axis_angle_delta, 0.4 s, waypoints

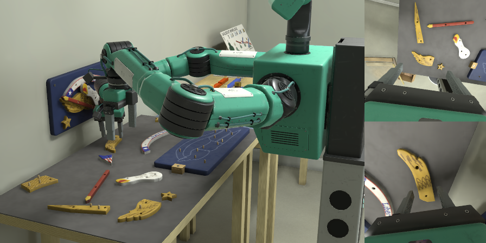R 765 -59 41, 6 -26 -96, 97 25 0, 59. L 448 410 248, 0 0 -100, 0 -100 0, 110. Base. Camera -251 1619 715, 37 -88 -31, -92 -39 0

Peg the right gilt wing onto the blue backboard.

right position: 0.0 -0.2 -2.3; rotation: -0.50 0.87 -0.02 0.1; gripper: 5.5
left position: 0.0 0.0 0.0; rotation: 0.90 0.44 -0.01 0.1
base: 0.0 0.0 0.0
